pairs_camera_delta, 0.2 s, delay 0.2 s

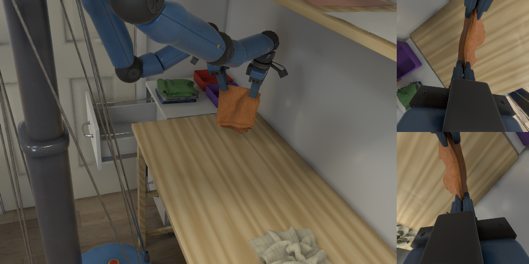R 213 -149 1480, -13 74 66, 38 -58 72, 8. L 103 -180 1513, 29 81 50, -37 58 -72, 8. Base. Camera 1665, 7 -85 -52

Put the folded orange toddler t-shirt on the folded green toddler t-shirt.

R: position x=-6 y=-17 z=+14 rotation rx=+4.0 ry=+10.8 rz=+7.3 grip=-2 | L: position x=+7 y=-28 z=+35 rotation rx=+4.0 ry=+11.1 rz=+7.9 grip=-2 | base forward=+0 left=+0 turn_left=+0.0
